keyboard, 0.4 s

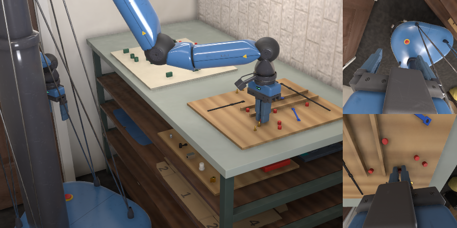R 260 703 1307, 0 100 0, 59 0 -81, 11. L -504 880 1722, 0 100 0, 79 0 -62, 94. Base. Camera 1508, -2 46 89, 100 4 0

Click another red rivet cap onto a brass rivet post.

R> r12 w1 x10
